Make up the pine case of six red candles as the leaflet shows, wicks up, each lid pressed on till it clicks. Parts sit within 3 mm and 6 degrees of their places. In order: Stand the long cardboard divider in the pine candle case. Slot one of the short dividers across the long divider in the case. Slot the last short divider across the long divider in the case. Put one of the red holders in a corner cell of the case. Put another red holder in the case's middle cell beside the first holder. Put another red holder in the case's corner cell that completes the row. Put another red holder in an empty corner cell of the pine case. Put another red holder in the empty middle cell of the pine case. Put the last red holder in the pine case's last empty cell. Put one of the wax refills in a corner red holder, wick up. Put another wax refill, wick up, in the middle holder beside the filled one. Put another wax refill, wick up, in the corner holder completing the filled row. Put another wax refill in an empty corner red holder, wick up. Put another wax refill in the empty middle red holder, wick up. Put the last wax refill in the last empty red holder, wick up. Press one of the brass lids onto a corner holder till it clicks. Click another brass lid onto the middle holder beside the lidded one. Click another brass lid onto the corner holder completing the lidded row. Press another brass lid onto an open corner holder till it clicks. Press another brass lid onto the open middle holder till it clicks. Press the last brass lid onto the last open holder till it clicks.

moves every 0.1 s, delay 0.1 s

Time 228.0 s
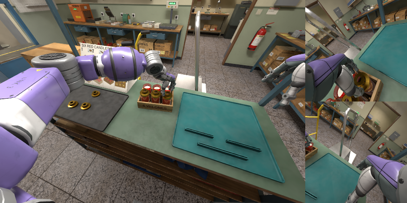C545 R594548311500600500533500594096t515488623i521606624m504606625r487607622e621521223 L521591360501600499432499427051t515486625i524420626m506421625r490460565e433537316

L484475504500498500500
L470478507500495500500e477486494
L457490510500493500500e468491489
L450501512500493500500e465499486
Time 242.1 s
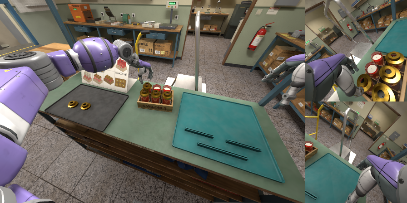C545 R594548311500600500533500594096t515488623i521606624m504606625r487607622e620521223 L488585382503600499432502426051t515486624i524420626m506420625r490460566e418533311

L450508489500498501500
L448515488499498501500
L449515488500498500500
L450515488500498500500
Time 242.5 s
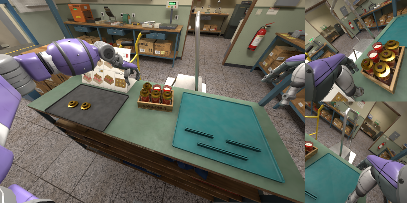C545 R595549311500600500533500595096t515488623i521606624m504606625r487607622e621521223 L468587377503600499435501424051t515486624i524420626m506420625r490460566e404533302

L449514488499497501500
L449514489
L448515488500498501500
L449515488500497500500
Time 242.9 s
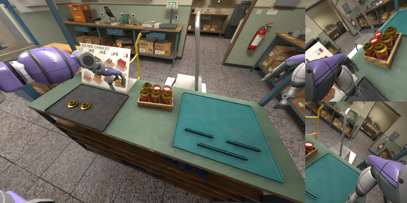C545 R594548311500600500533500595096t515488623i521606624m504606625r487607622e621521223 L445593372502600499437501422051t515486624i524420626m506420625r490460566e392534290

L448515488500497500500
L449514489500498501500
L448515489500498501500
L450515488500498501500
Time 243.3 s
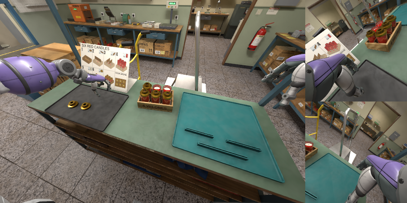C545 R594548311500600500533500595096t515488623i521606624m504606625r487607622e621521223 L423600367501600500440501420051t515486624i524420626m506420625r490460566e385533280

L450514488500498501500
L451514489500497501500
L456514490
L469514493500499500500
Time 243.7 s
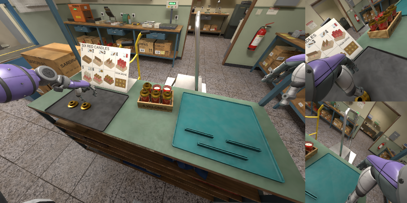C545 R594548311500600500533500595096t515488623i521606624m504606625r487607622e621521223 L398607361500600500444500417051t515486624i524420626m506420625r490460566e382532274

L482512496
L492508498
L498504500
hold
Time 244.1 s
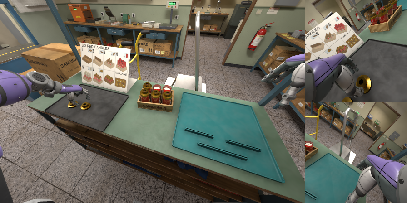C545 R594548311500600500533500594096t515488623i521606624m504606625r487607622e621521223 L391611359500600500444500417051t515486624i524420626m506420625r490460566e382533274

L500500500
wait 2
L500500500
hold
L500501500
L500507500500499501500
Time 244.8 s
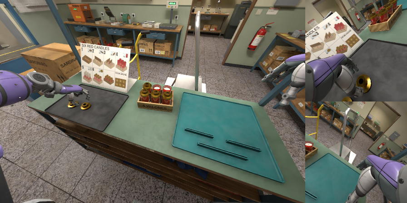C545 R594548311500600500533500595096t515488623i521606624m504606625r487607622e621521223 L391611359500600500444500417051t515486624i524420626m506420625r490460566e382533274

L500514500
L500514500
L500511500
L500508500
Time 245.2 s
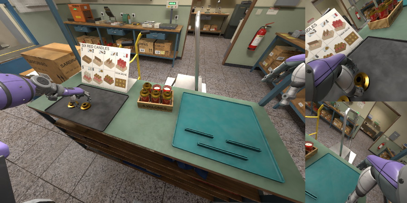C545 R594548311500600500533500595096t515488623i521606624m504606625r487607622e621521223 L391617359500600500445500417051t515486624i524420626m506420625r490460566e383535276

L500504500
L500502500
hold
L500500500
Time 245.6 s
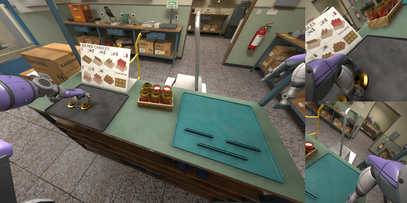C545 R594548311500600500533500595096t515488623i521606624m504606625r487607622e621521223 L391618359499600500445500417051t515486624i524420626m506420625r490460566e383535276

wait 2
Lt500495500i500505500m500504500
hold
Lt500495500i500505500m500504500
Lt500496500i500506500m500504500
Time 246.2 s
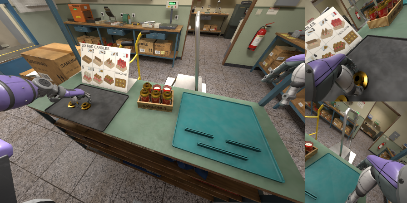C545 R594548311500600500533500594096t515488623i521606624m504606625r487607622e621521223 L391618359499600500445500417043t515482624i524425626m506424625r490460566e383535276

Lt500496500i500506500m500504500
Lt500496500i500506500m500504500
Lt500496500i500506500m500504500
Lt500501500i500501500m500504501
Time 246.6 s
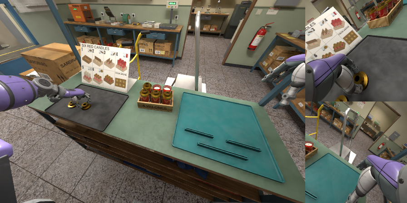C545 R594548311500600500533500594096t515488623i521606624m504606625r487607622e621521223 L391618359499600500445500417034t515479624i524431626m506428625r490460566e383535276

Lm500504501
Lm500505500
Lm500506500
Lt500498500i499502500m500501500
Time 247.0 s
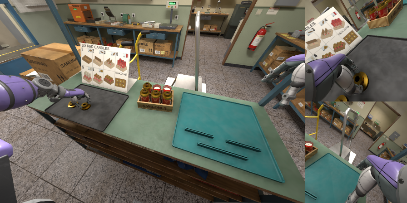C545 R594548311500600500533500594096t515488623i521606624m504606625r487607622e621521223 L391618359499600500445500417033t515481625i524431626m506433626r490460566e383535276

Lt501485497i499508498m500505497r500500498
Lt502474493i498512496m500509495r500500497
Lt502473492i498513496m500511495
Lt502476493r500500497
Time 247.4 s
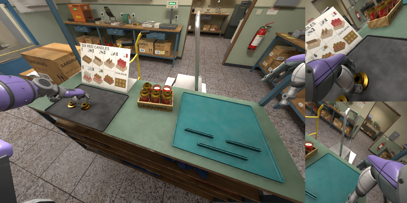C545 R594548311500600500533500594096t515488623i521606624m504606625r487607622e621521223 L391618359499600500445500417029t515478624i524433625m506434625r490460564e383535276

Lm500511496r500500497
hold
L501494500r500500497
L502484500
L510476502
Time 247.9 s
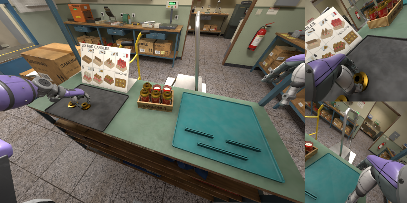C545 R594548311500600500533500594096t515488623i521606624m504606625r487607622e621521223 L391617359500600500445500417029t515477624i523433625m506434625r490460560e383535276

L526473505499501500500r500499497
L540475507499502500500
L549480509500502500500
L552483509500502499500t501473492i499514496m499513495r500499499
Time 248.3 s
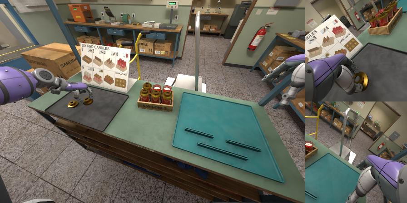C545 R594548311500600500533500594096t515488623i521606624m504606625r487607622e621521223 L401606361499600499444499417029t515477624i523433625m506434625r490459557e382532274

L553483509500502499500t502470490i498516495m499515494
L553484509500502500500t502467489i498518495m499516494r499498499
L554484510500502500500
L554484510500503500500
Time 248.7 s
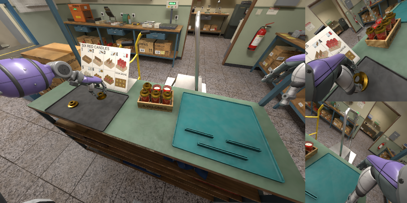C545 R594548311500600500533500594096t515488623i521606624m504606625r487607622e621521223 L424599365499600500441500419028t515477624i524433625m505434625r490458556e385534279

L554483510t503474492i498513496m501512495e517502525
L553484509500502499500t503476493i498511496m501511496e519500526
L551484509500502499500
L554485509500503500500
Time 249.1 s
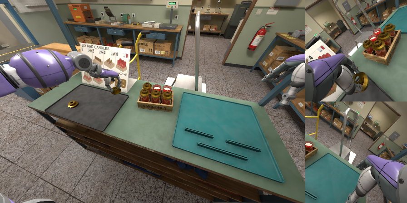C545 R594548311500600500533500594096t515488623i521606624m504606625r487607622e621521223 L447592369500600500439500421029t514478624i524434625m506434625r489456555e392535289

L554486510
L553489509500502500500
L555490509
L554494510500502500500e537500526
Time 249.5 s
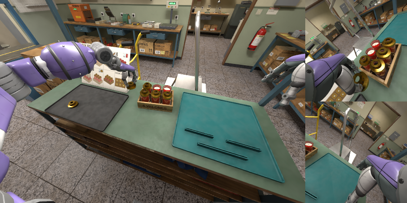C545 R594548311500600500533500594096t515488623i521606624m504606625r487607622e621521223 L471586373500600499436499423029t515477624i524433625m507434625r489456555e404536301

L554497510501503500500e539498524
L553500509t503474492i498513496m499512495
L550503509501502500500t503471491i498515496m499513495
L540507507t504468489i497516495m499515494
